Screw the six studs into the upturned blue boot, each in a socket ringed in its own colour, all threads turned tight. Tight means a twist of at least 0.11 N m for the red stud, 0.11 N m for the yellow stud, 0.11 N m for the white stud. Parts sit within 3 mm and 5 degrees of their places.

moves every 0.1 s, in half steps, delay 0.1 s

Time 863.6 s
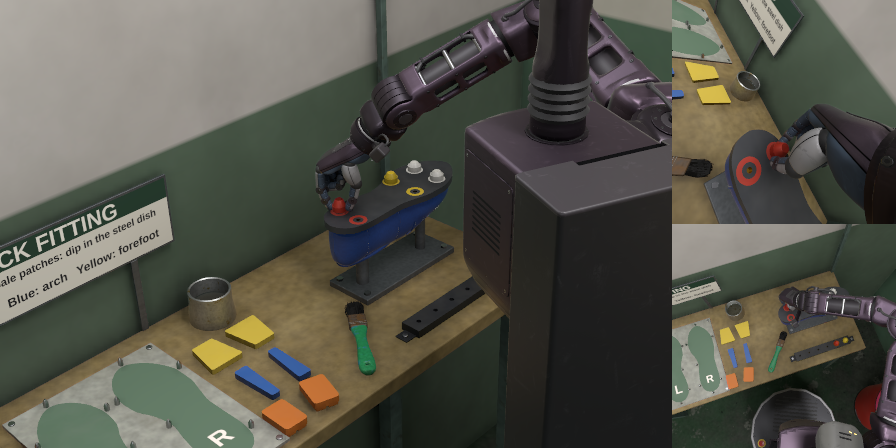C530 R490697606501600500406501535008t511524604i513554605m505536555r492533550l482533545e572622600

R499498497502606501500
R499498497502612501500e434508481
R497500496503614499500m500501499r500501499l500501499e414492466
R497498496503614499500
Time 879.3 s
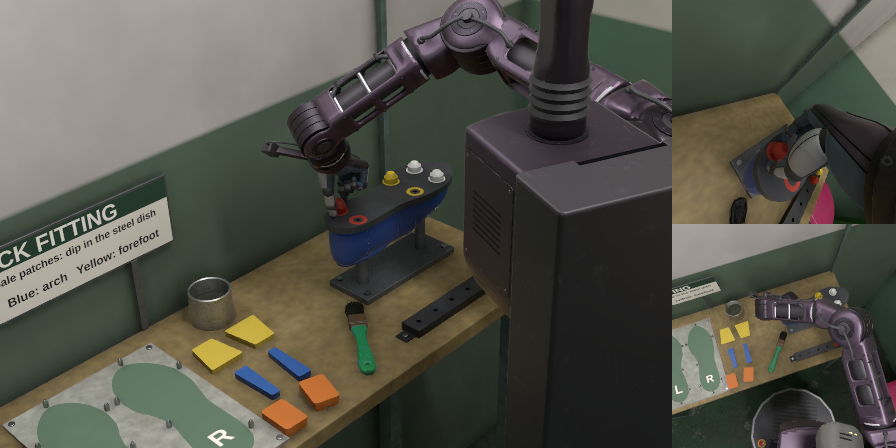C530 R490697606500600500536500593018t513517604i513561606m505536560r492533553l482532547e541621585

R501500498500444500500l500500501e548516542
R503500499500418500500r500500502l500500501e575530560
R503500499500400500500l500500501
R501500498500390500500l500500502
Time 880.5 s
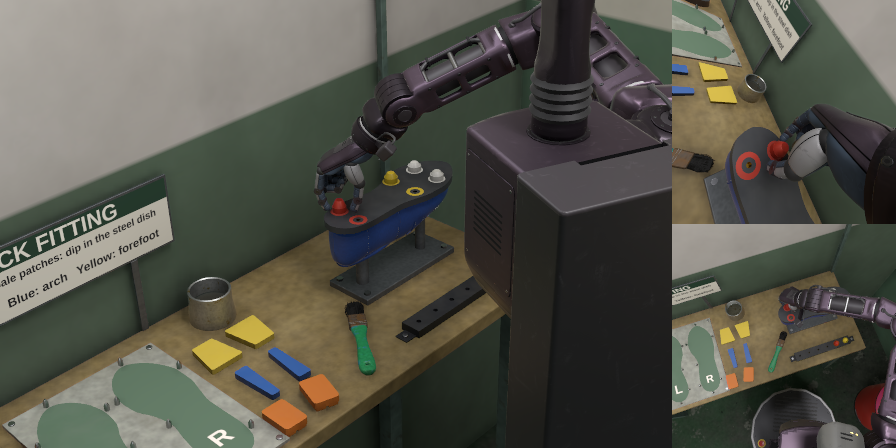C530 R490697606501600500401501514019t513517604i513561606m505536562r492533555l482532550e574627602

R499500497499418502500
R499500497499412502500
R499500497500408500500
R498500495502410501500t500503500i500495499e437530482
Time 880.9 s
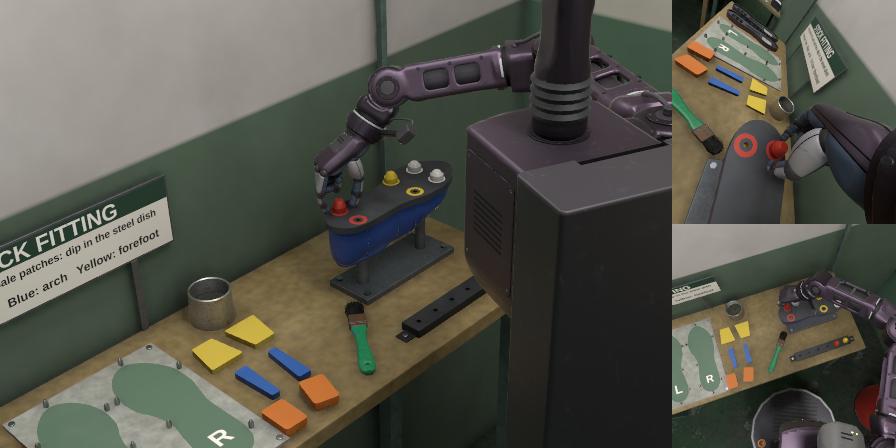C530 R490697606501600500412500452019t513517604i513562606m505536562r492533555l482532550e572644602

R498500495502426501500t500505500i500494499
R499500497502448501500
R501500498500482500500t500504500i500496500
R501498498500512500500t500504500
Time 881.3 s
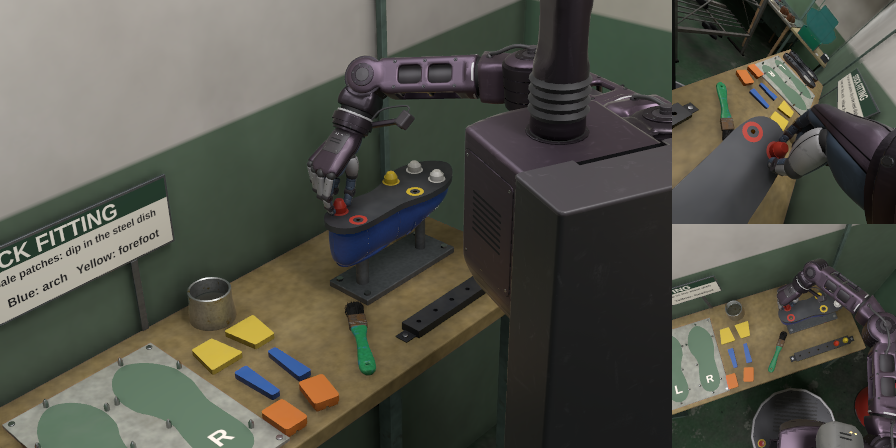C530 R490697606500600500436500423011t513522604i513556605m505536562r492533555l482532550e563646599

R501498498501546498500t500504500i500499500e544482515
R501500498503572499500t500502499i500498499
R501500498502586501500t501506498i501493498m500500499r499501499l500501499
R499498497500590500500t502510497i502489497m500500497r500500497l501500498e545436509
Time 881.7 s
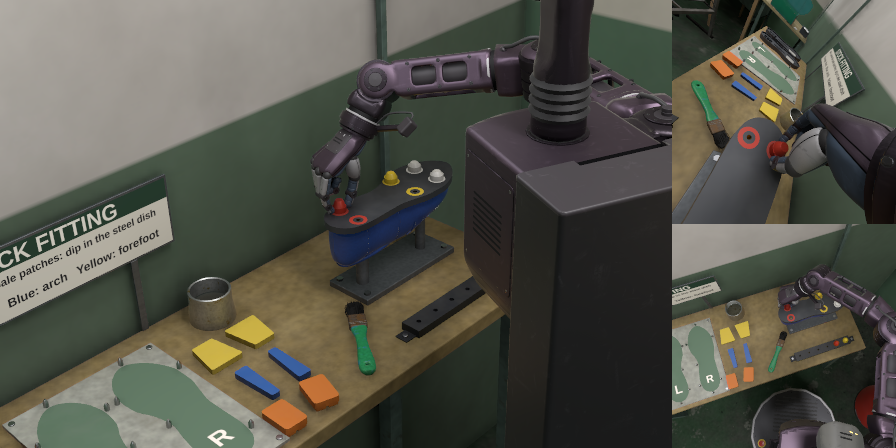C530 R490697606501600501413501450009t512524604i513556605m505536562r492533555l482532550e570643602

R498498499500586500500l501500498
R499498497502578501500i501489497m500500497r500500498l501500498
R500498496500572500500m500500497r500500498l501500498e478412480
R500500496497568501500r500500498l500500498e480450486
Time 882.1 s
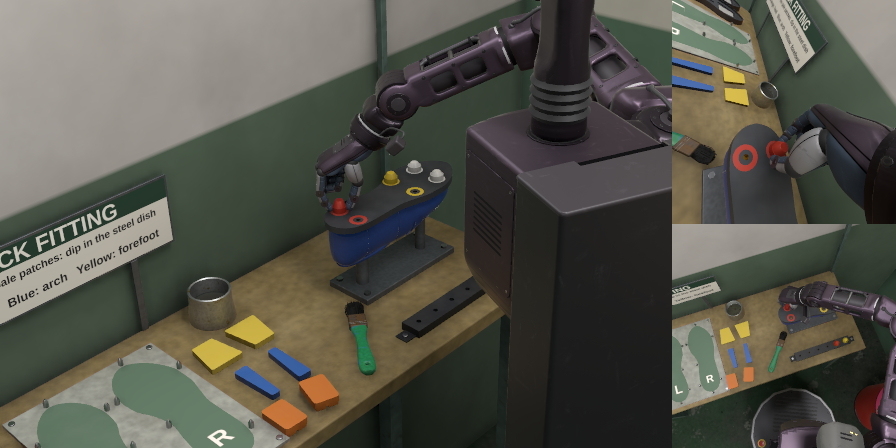C530 R490697606501600501401501510008t513525604i513555605m505537558r492533552l483533547e573624601

R500500496497570501500m500500497r500500498l500500498e494500499
R501500498500582500500e495534506
R500498500502598501500m500500498r500500498l500501498
R498498499502608501500
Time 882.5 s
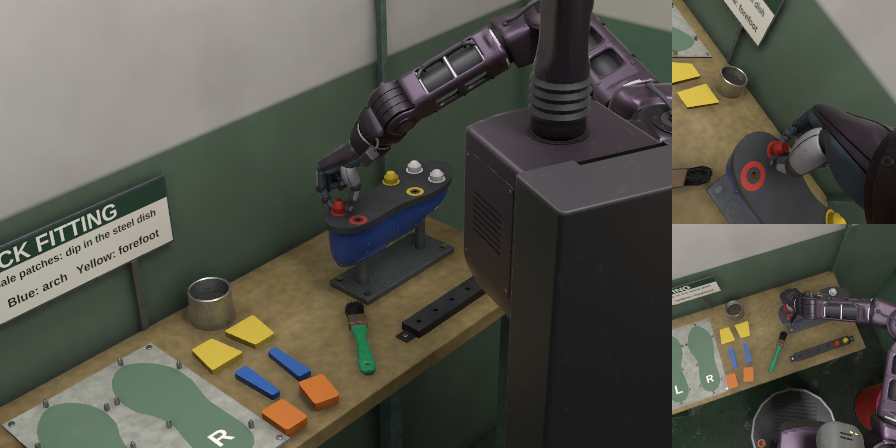C530 R490697606501600499415501553008t512525604i513555605m505537555r492533550l482533545e572624601

R499498497502614501500m500501498r500501498e423504475
R499498497500616500500e409486462
R498498499501616498500
R499498497501606498500e409486449
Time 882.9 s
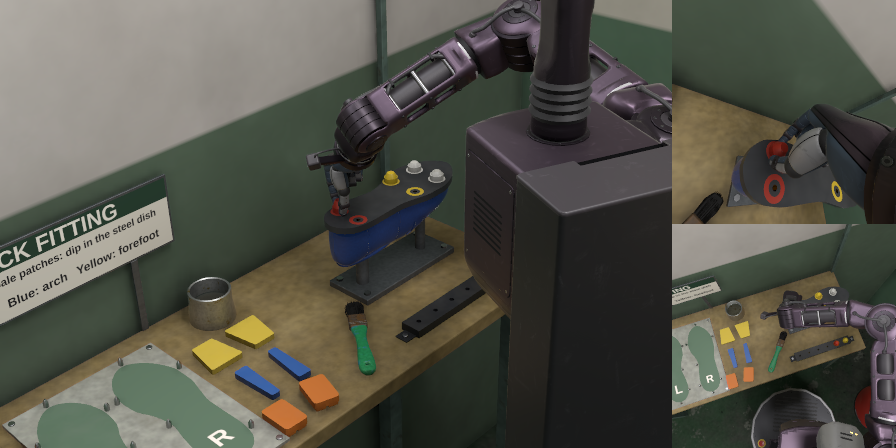C530 R490697606500600500486500599009t513524604i513554605m505538553r492534548l482534544e555626595

R499498497500594500500t502507498i501494498r500501500e414472440
R499498497502570501500t501502500i500499500r500501500e434470445
R499498497502540501500t500499500i500502500r500499500e461484465
R501498498500504500500t501497500i500504500r500499500
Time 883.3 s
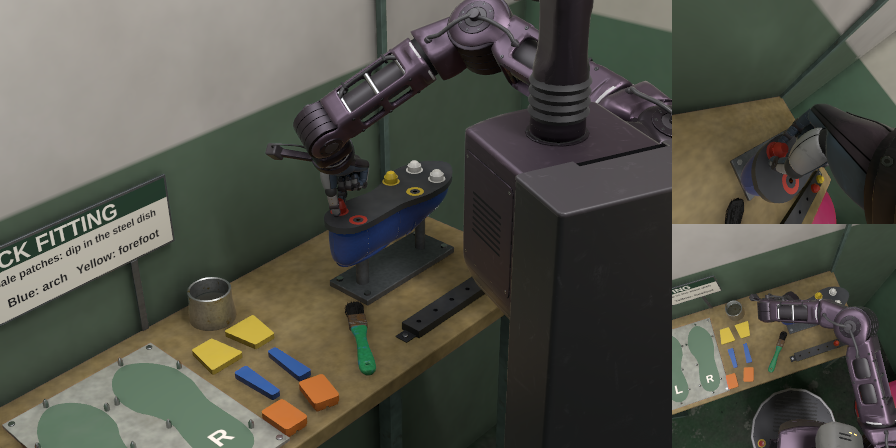C530 R490697606500600500534500594010t512523604i513555605m505538553r492535548l482534544e543622586

R501500498498472499500t501496500i500504500e521500517
R501500498498440499500i500502500e554516544
R501500498500414500500i500501500m500499503r500500502l500500501e577532560
R501500498500398500500t500498500i500501500m500500505r500500503
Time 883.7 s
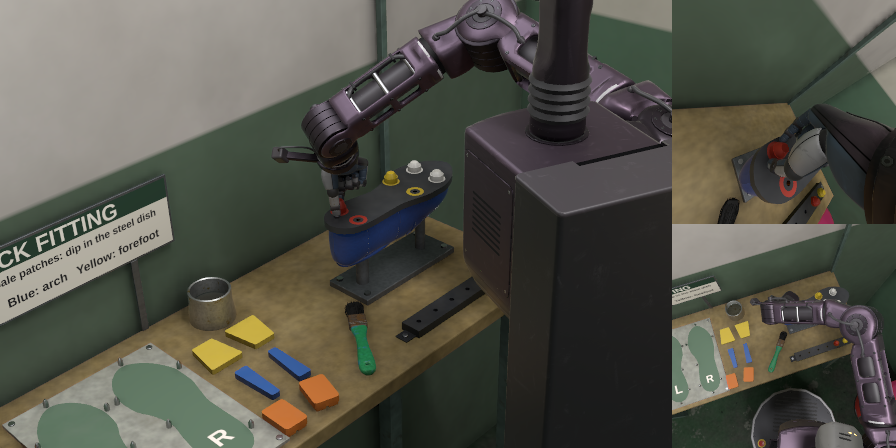C530 R490697606501600500501500600016t513519604i513559605m505537553r492534548l482534544e550623592

R501500498500388500500i500502500m500500505r500499503l500499504
R501498498500386500500m500500505r499501504
R501498498499388502500r499501503
R501500498497392501500m500500503r500501503l500500502e574518526
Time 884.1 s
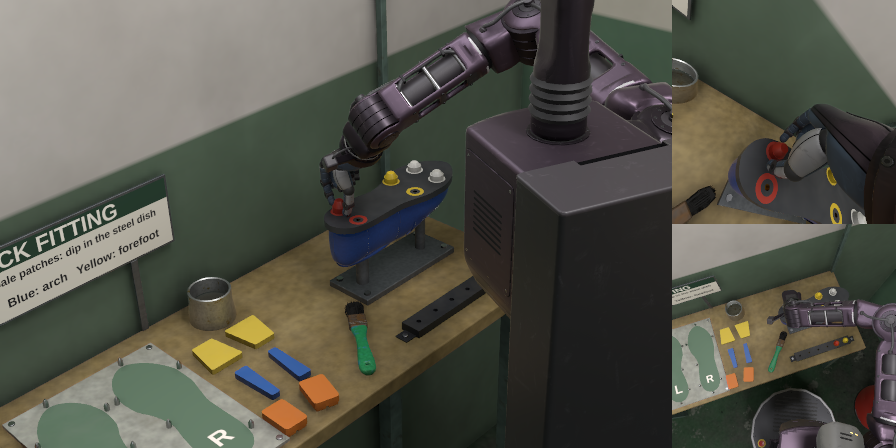C530 R490697606501600500438500579018t513518604i513560605m505537559r492534552l482533547e563624598

R501500498498398499500m500500502r500500502
R499500497500410500500
R496498498499422502500l500500501
R496498498499426502500r500500501
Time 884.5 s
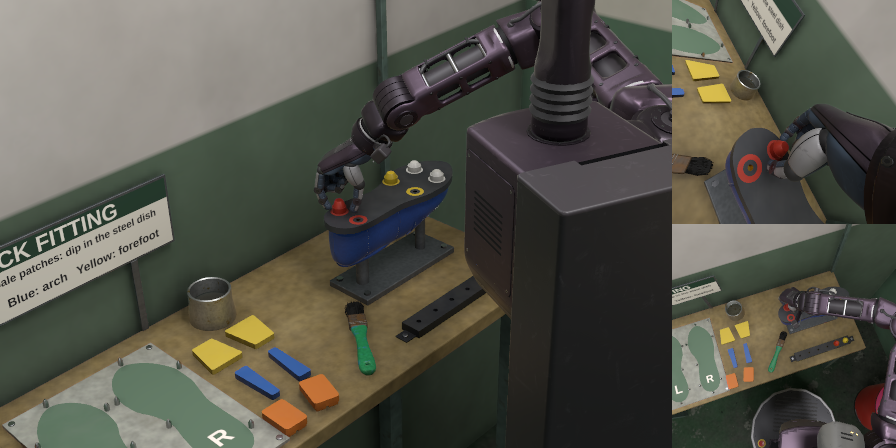C530 R490697606501600500403501523018t513518604i513561605m505537562r492534555l482533549e574626602

R497498501499424502500
R501500498500418500500
R501500498500412500500
R497500496502410501500
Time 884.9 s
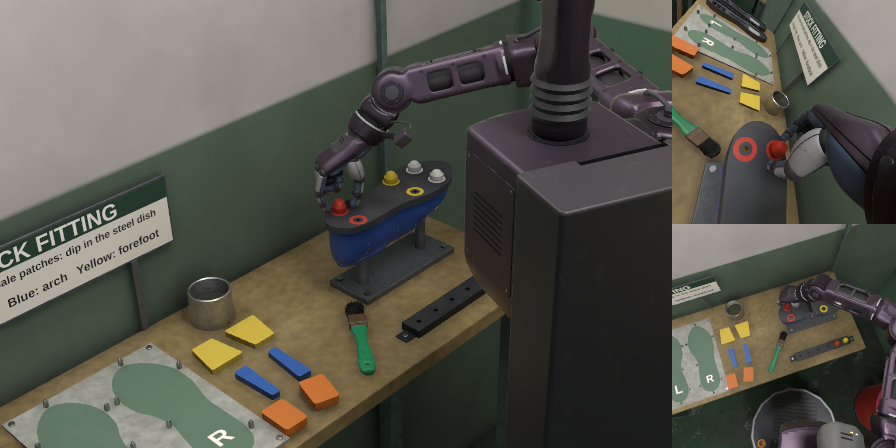C530 R490697606501600500404501470018t513518604i513561605m505537562r492534556l482533550e575638603

R498500495500412500500t499504500i499496500e431528482
R498500495500430500500i500491500
R498498495500452500500t500504500i500494500
R499500497502476501500t500504500i500496500
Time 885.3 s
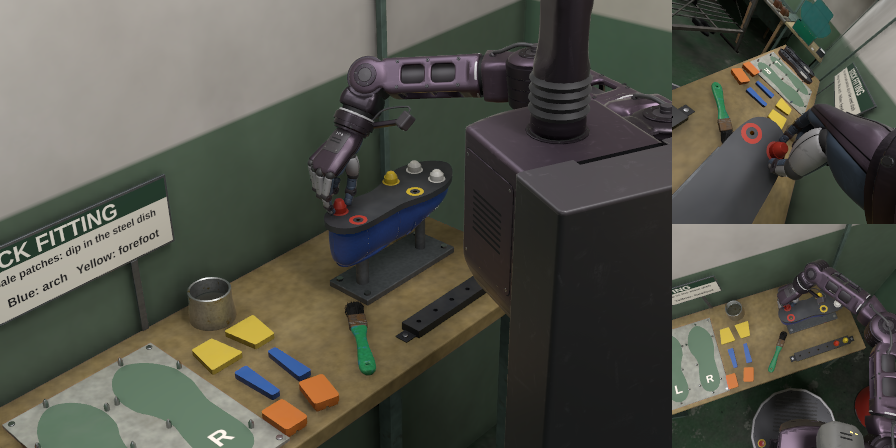C530 R490697606500600499435500424012t512521604i513555605m505537562r492534556l482533550e563646599

R501498498502490501500t500504500i500502500
Rt500501500i500498500
Rt500505499i501492498m500500499r500500499l501500499
Rt501509497i502487496m500500497r500500497l501500498
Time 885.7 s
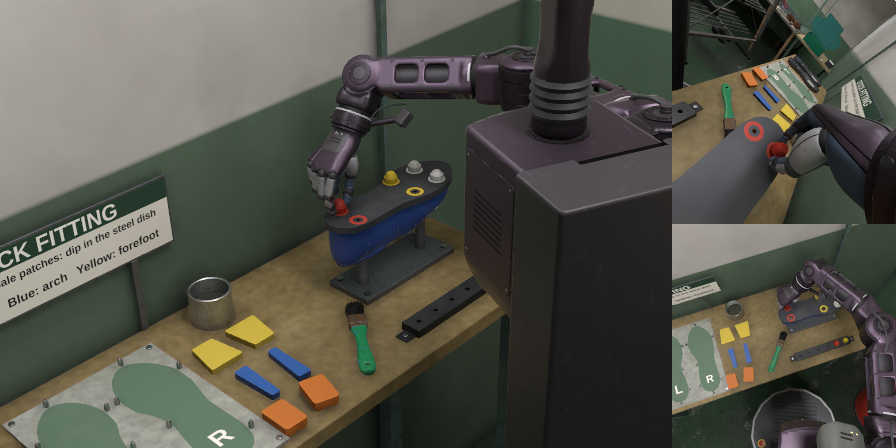C530 R490697606500600500439500421011t513523605i513556606m505537562r492534556l482533550e562646599

Rt501510497
R500500500500504500500t501511497i502488497m500500497l501500498
R500500500500514500500m500500497r500500498l500500498
R501500498501530498500r500500498
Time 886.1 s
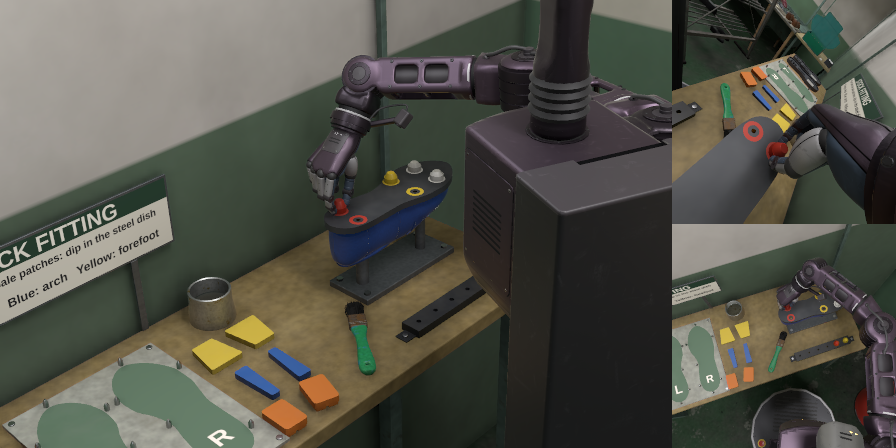C530 R490697606500600500436500423009t513524604i513554605m506537558r492534552l483533547e562646599

R501500498501554498500m500500497r500500498l500500498e554478518
R500500500500576500500
R502500501502588501500m500500498r500500498l500501498
R500500500502590501500e538434508
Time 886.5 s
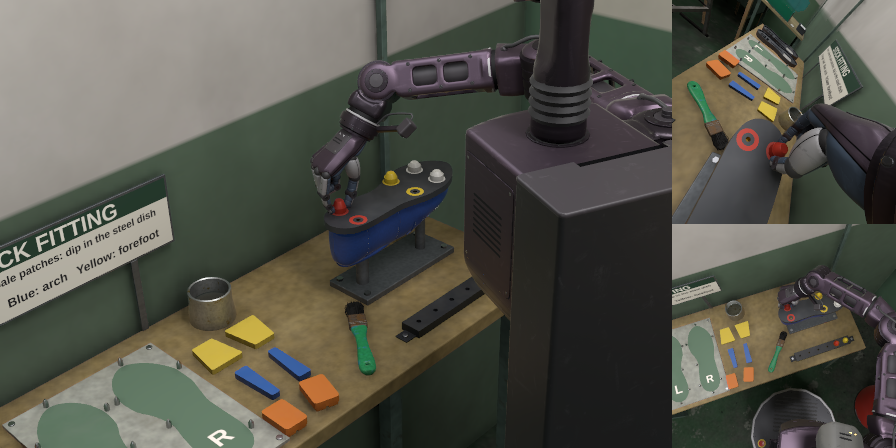C530 R490697606501600500412501453009t512524604i513553605m506537555r492534551l482533545e570642602

R501500498500584500500m500501498r500500498
R501500498500576500500
R501500498500570500500e474416480
R502500496500566500500i501488496r500501499l500501499e482454487
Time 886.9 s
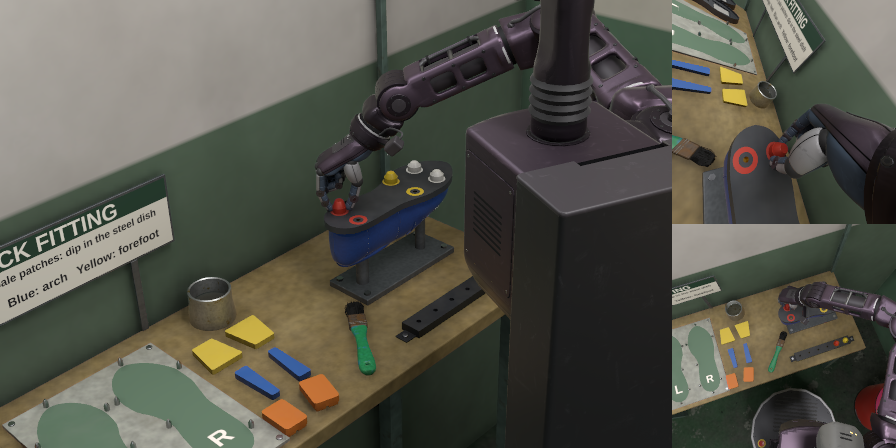C530 R490697606501600500401501512009t512524604i513554605m506538553r492534548l482534544e573623601

R502502496500572500500e497508501
R501500498500586500500e495536506
R502500501500602500500
R500500500502610501500t503510497r499501499
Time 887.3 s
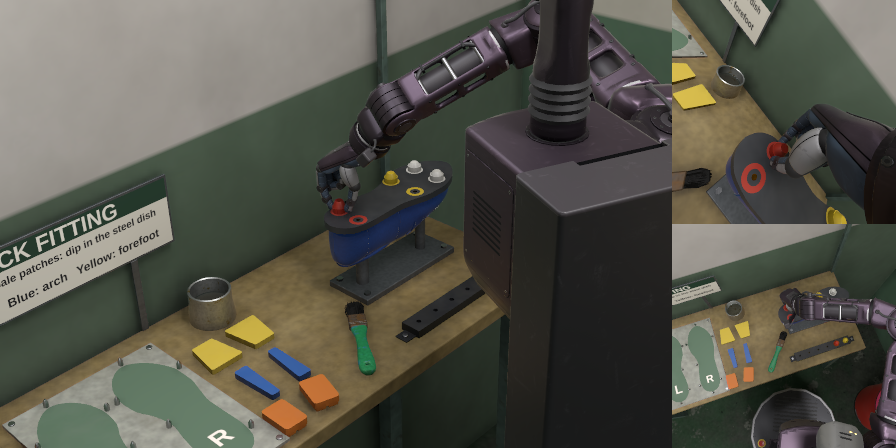C530 R490697606501600499423501564009t513524604i513554605m506538553r492535548l482535543e570626601

R501500498502614501500e422496473
R499500497502616501500e410484460
R499498497501612498500
R500500496501606498500e411482445
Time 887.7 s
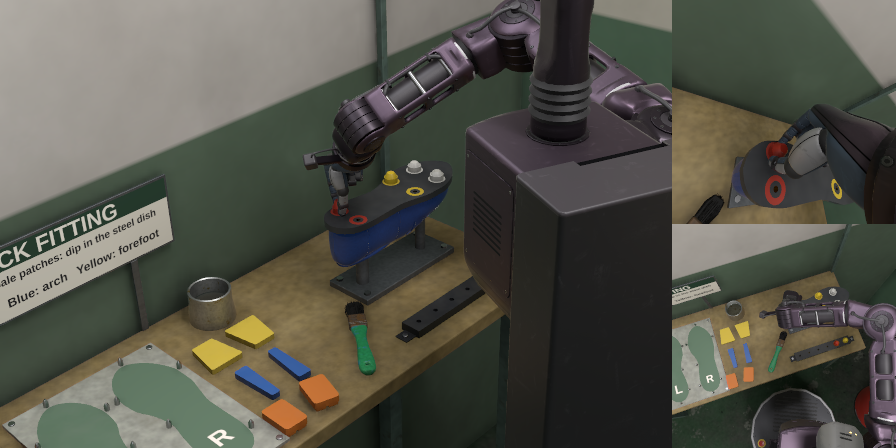C530 R490697606500600500490500599010t513523604i513553605m506538553r491536547l482535543e554626594

R500500496500590500500t500506499i501494499e417468439
R500498496502564501500t500501500i500499500e436472448
R499498497500532500500t500498500i500502500
R501500498500498500500t501496500i500503500
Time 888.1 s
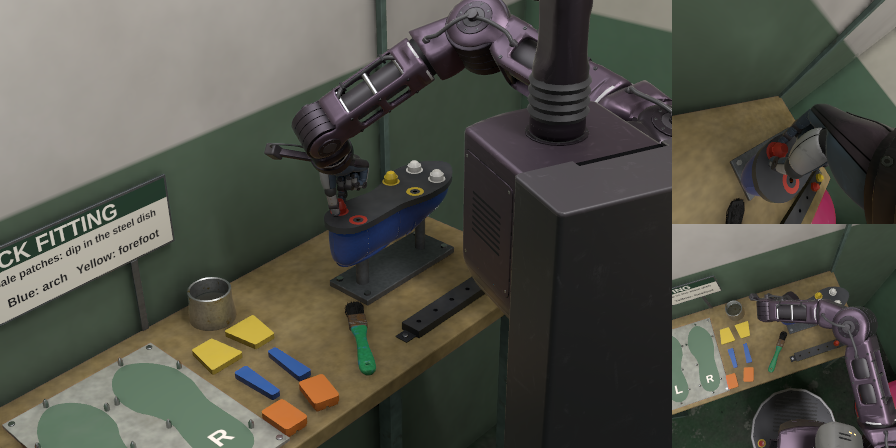C530 R490697606500600501535499594011t512523604i513555606m506538553r491536547l482535543e543622586

R501500498498464499500t501494500i500505500m500500502r500500501l500500501e528498520
R502500496498432499500t500496500i500506500m500499505r500500503l500500503e557516546
R501500498500410500500t500498500m500500505r500499503l500499503e583522559
R500500500499394502500m500500505r500499505l501498504
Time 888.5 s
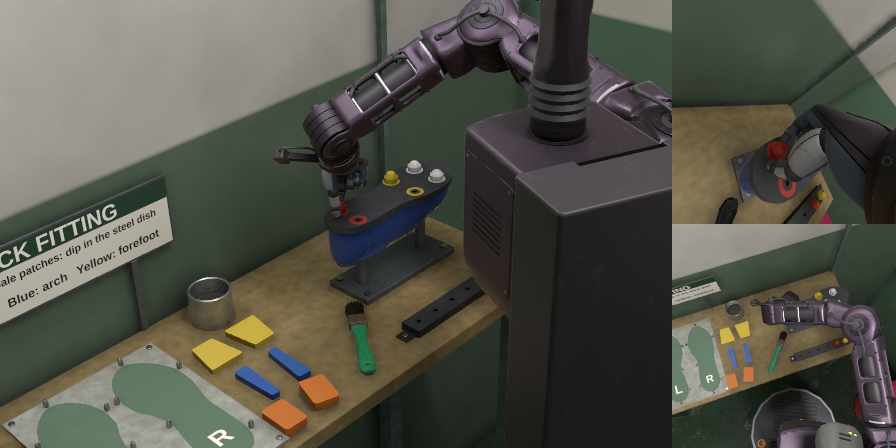C530 R490697605501600500506500600018t513518604i513560605m506537556r491535549l481535545e547622589

R500500500499388502500m500500504l500499503
R499498497500386500500m500499504l500500502
R500498496500388500500i500499500r500500502l500500501e582516532
R501500498500394500500l501500501
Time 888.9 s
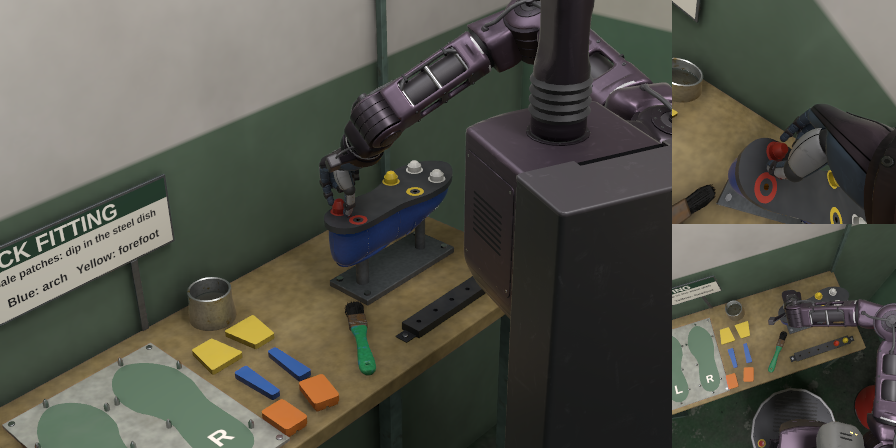C530 R490697605501600500428501570019t513517604i513561605m506537562r491534554l481533548e568625600

R501500498497400501500
R500498500497412501500r500500501
R497498501499422502500t499500500l500500501
R496498500501426503500
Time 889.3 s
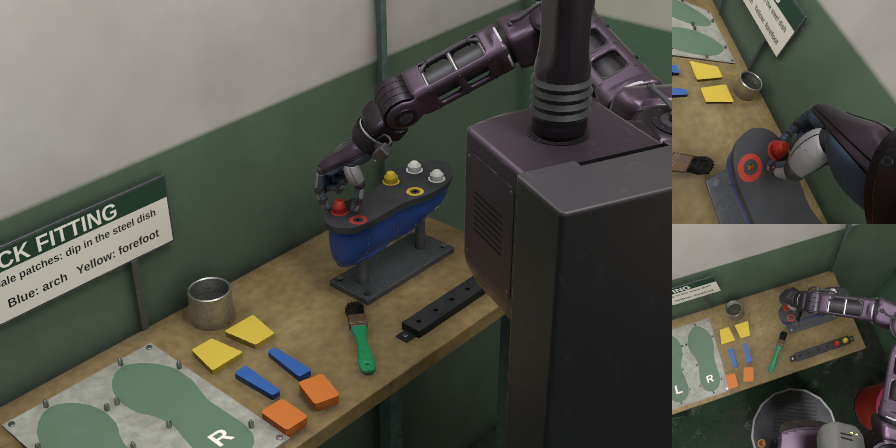C530 R490697606501600500401501515018t513517604i513561605m506536562r491534555l482533549e574627602

R498500499502424501500
R501500498500418500500
R499500497500410500500
R497500496500408500500
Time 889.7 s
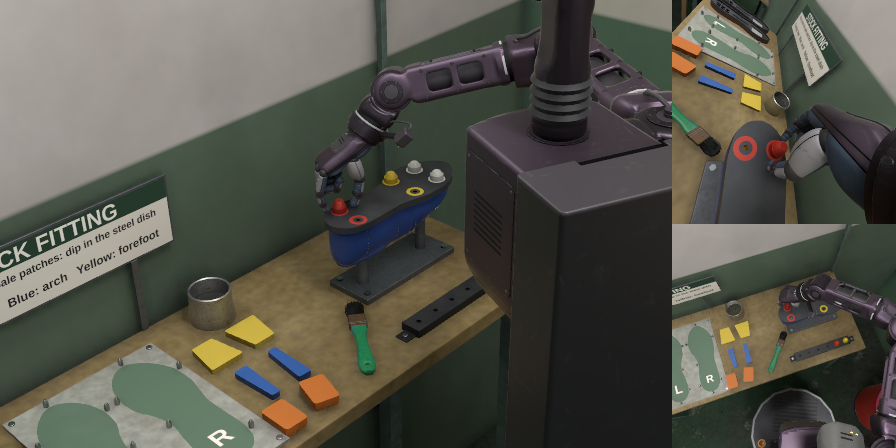C530 R490697606501600500408501460018t512518604i513561605m506536562r491534555l482533550e573642603

R498500495500414500500t500508500i500495500e436524480
R498498495500434500500t500509500
R499498497500458500500t500504500i500495500
R501500498502480501500t500498500i500494500
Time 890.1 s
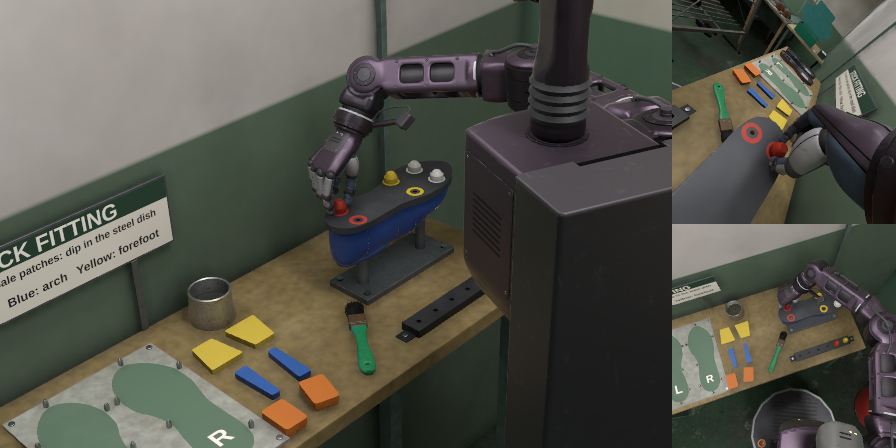C530 R490697606500600499436500423011t513523605i513557606m506536562r491534555l482533550e562646599

Rt500502499i500496499
Rt500508498i501492497m500500498r500500499l501500499
R500500500501500498500t501512497i502489496m500500497r500500498l501500498
hold
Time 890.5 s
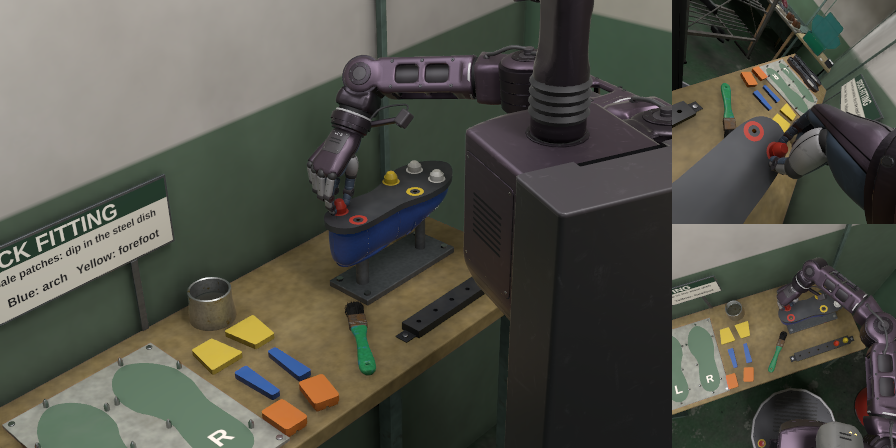C530 R490697606500600500438500421009t513524604i513555605m506537561r491534555l482533549e562646599

R499498497i502489497m500500497r500500498l500500498
Ri502488496r500500498l500500498
R499498497500510500500t501517495i503482494m500500497r500500498
R501500498500524500500t502520493i503480492r500500498l501500498
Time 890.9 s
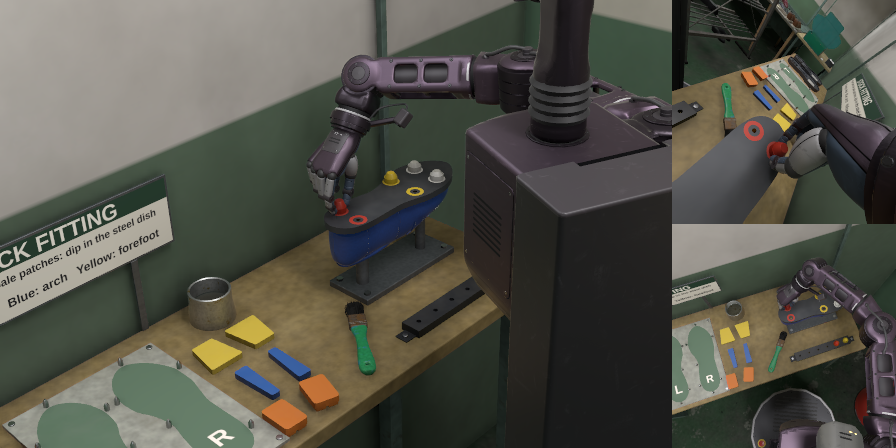C530 R490697606500600500438500421009t513524604i513554605m506537558r492534552l482533547e561646599

R501500498500550500500t502521493i503480492m500500497r500500498e552484517
R500500500502574501500r500500498l500500498
R500500500502588501500m500500498r500500498
R500500500500592500500m500501498r500501498l500501498e540432509
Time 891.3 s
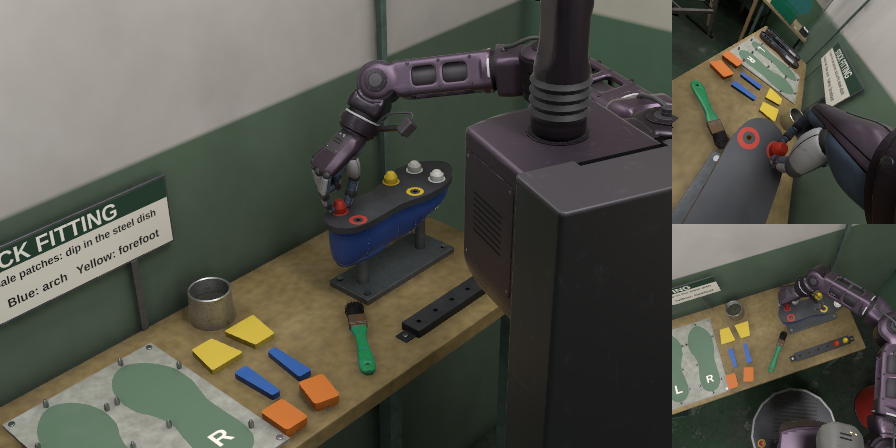C530 R490697606501600501410501457008t512525604i513554605m506537554r492534549l482533544e573641603

R499500497500586500500
R499500497500578500500
R501500498499570502500e485430486
R501500498499566502500r500501499l500501500e493468492
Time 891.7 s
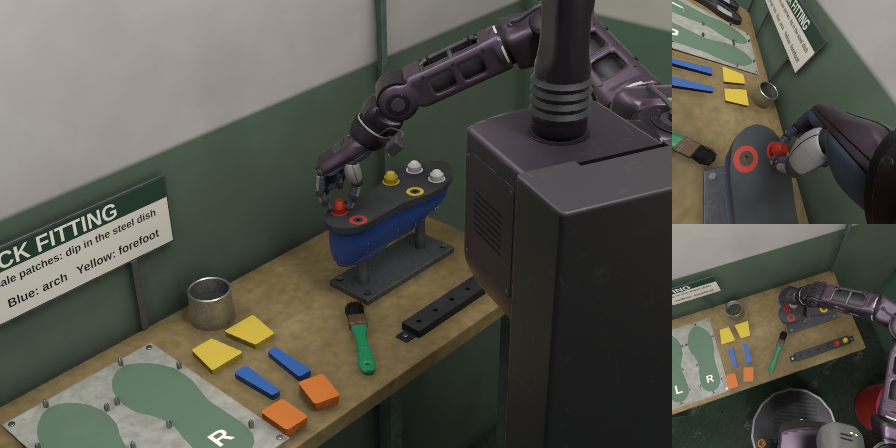C530 R490697606501600500400501505008t512525604i513554605m506538553r492535548l482534543e574627602

R501500498500568500500e497506501
R501500498500578500500e496528504
R500500500502586501500
R500498500502578501500
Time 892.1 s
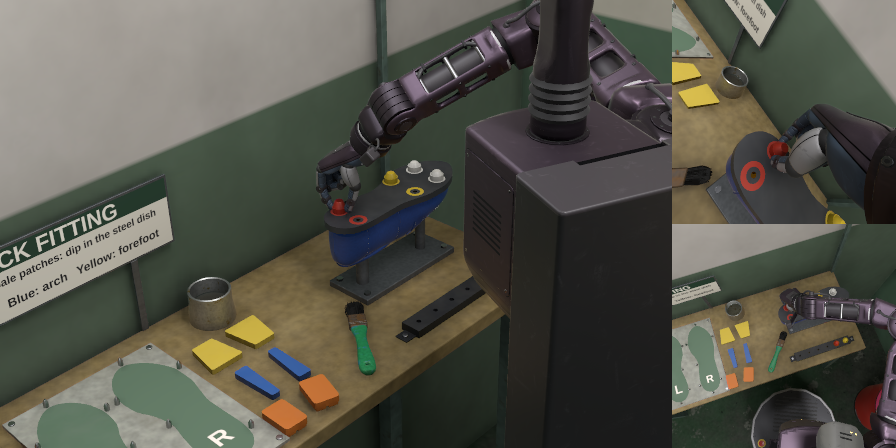C530 R490697606500600500419501558008t511525604i513554605m506538553r492536547l482535543e571627601

R500498500502558501500
R500498500500542500500t506520493
R500498500500536500500
R501498498500536500500e471498490
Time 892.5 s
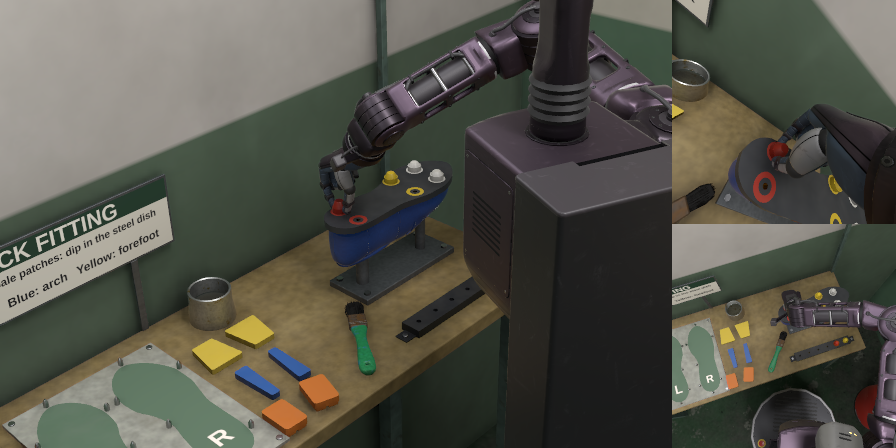C530 R490697606500600500442500582008t509525604i514553605m506538553r492536547l482535543e566628600

R501498498500536500500t508521492i502481493e469488487
R501498498501536498500
R503498499501534498500
R503498499500528500500e480494490
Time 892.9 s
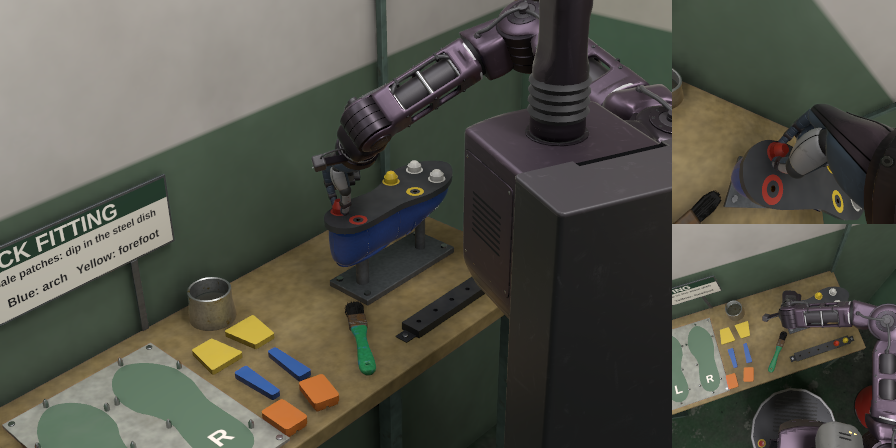C530 R490697606500600500461500592008t509525604i513553605m506538553r492536547l482535543e561627598

R503498499500520500500t510521492i503482493
R503498499500514500500e484492492
R503498499500512500500t512522492
R501498498500496500500
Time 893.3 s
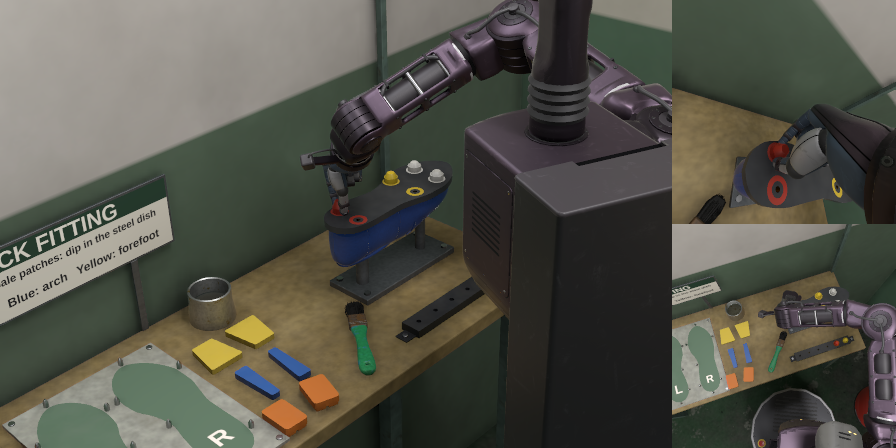C530 R489697606500600500474500596008t508525604i513553605m506538553r492536547l482535543e558626596

hold
Rt514522492i503483494
hold
hold
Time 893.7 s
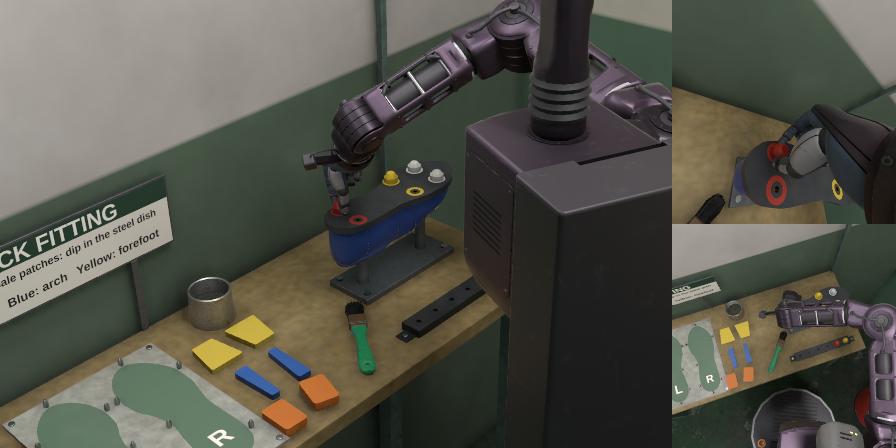C530 R490697606500600500471500596008t509525604i514553605m506538553r492536547l482535543e558626596

R501498498500498500500t508514496i500489497
R501498498500494500500t501502499i499498499
Rt499498500i499502500
Rt500496500i500504500
R500500496t501494500i500506500m500500501r500499501l500499501
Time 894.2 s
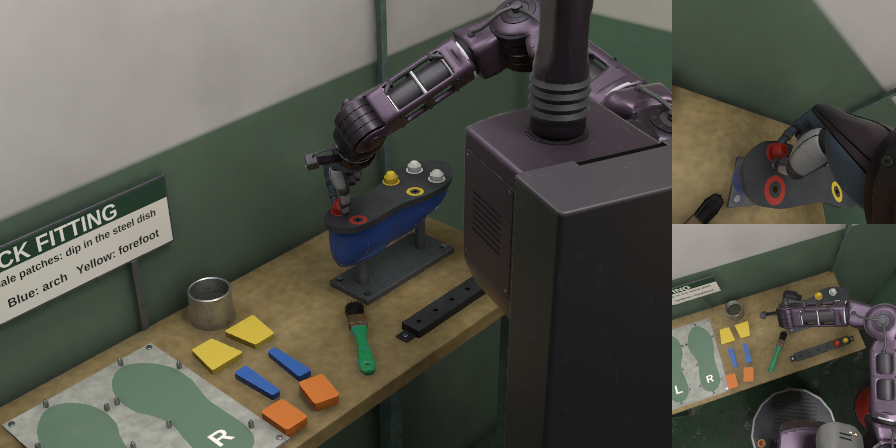C530 R490697606500600500468500595011t508522604i514555605m506538553r492536547l482535543e559626597

Rt503495500i500506500m500499505r500499504l500500502
Rt503497500i499503500r500499503l500499503
Rt503500500m499500505r500499506
Rm499500505r500499504l501498504
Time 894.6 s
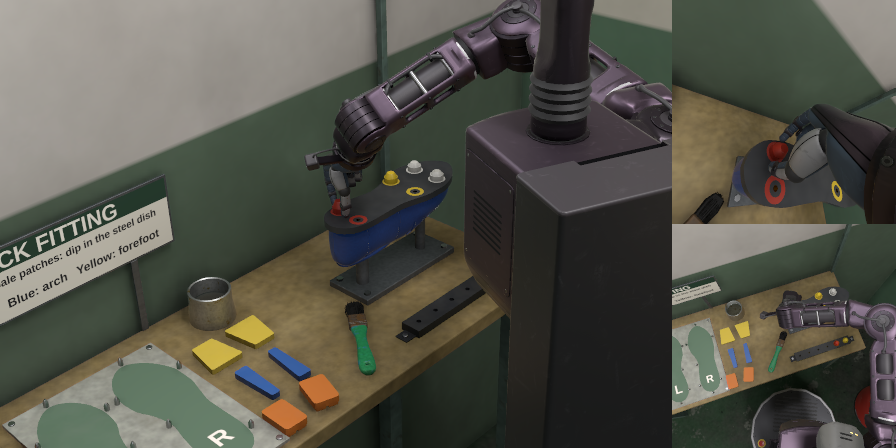C530 R490697606500600500468500595018t511517604i514560605m506537557r492535550l482535545e559626597

Rr500500504
Rm500500502
Rm500500501l500500502
Rm500500501
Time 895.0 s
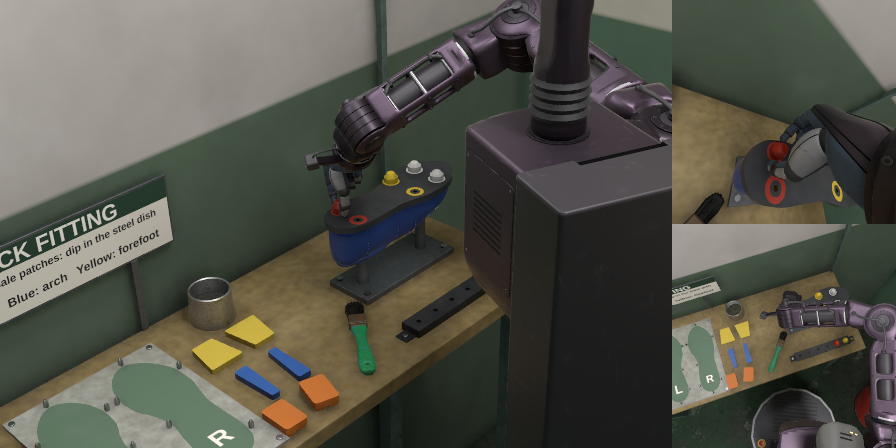C530 R490697606500600500468500595018t512518604i513560605m505536562r492534556l482533550e559626597

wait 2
R499484497500496500500
R502466496500492500500
R513446497502486501500
R530438497502482501500
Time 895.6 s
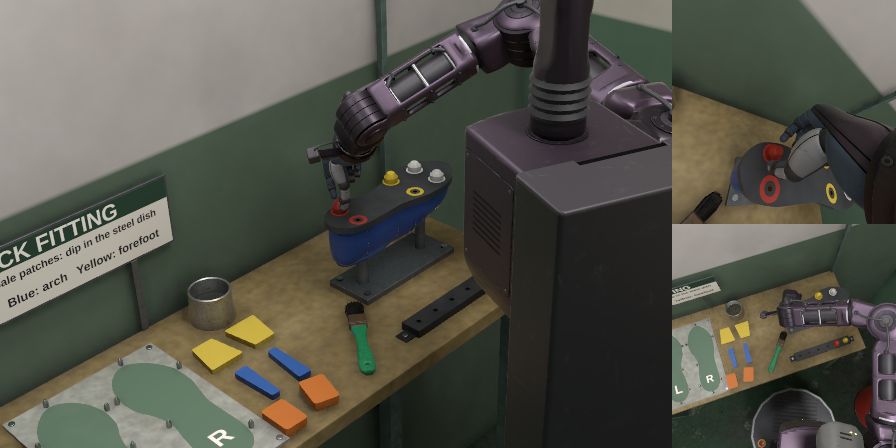C530 R490693605500600500465500594018t512518604i513560605m505536562r492534556l482533550e560624597

R566454497500478500500
R598476495500474500500
R616492495500472500500e628484516
R619498494498472499500e631492507
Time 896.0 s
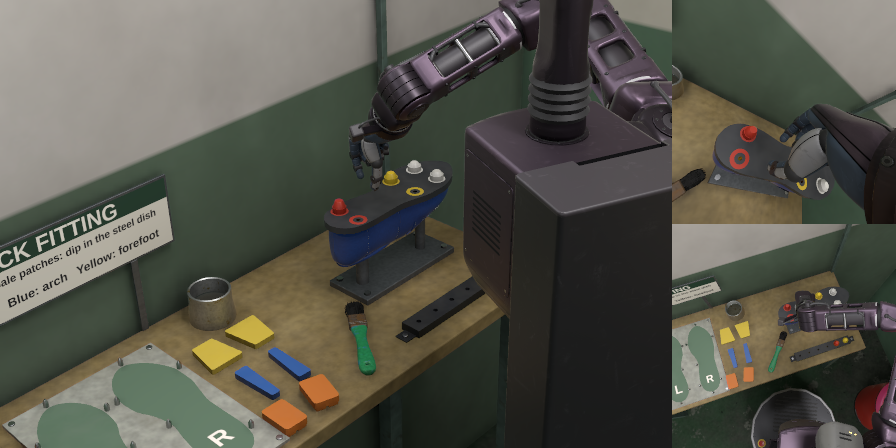C530 R504685605499600500450499587018t512518604i513560605m505536562r492534556l482533550e575618600

R616500495499474497500e635496498
R616506495501474498500e638506488
R612522495500472500500e633520479
R603542495498472499500
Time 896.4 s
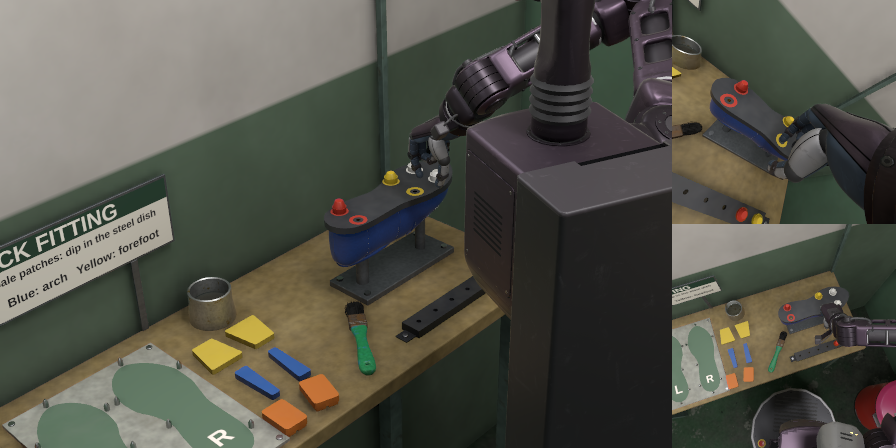C530 R528686605500600501435499576018t512518604i513560605m505536562r492534556l482533550e603617600

R582570496498472499500
R557588497501474498500
R535598497501476498500e546576494
R521592497500478500500
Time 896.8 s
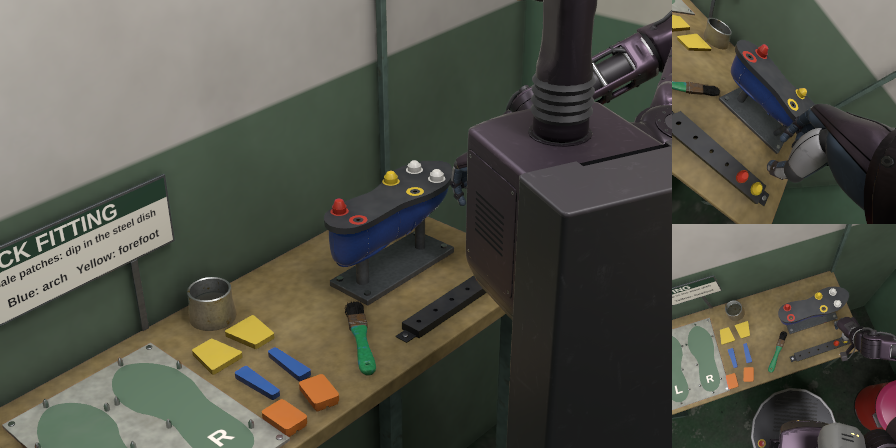C530 R544702604500600501420499560017t512518604i513560605m505536562r492534556l482533550e624631596

R514580498500482500500
R510562498500486500500
R505544498500490500500
R504530497500492500500e507530495
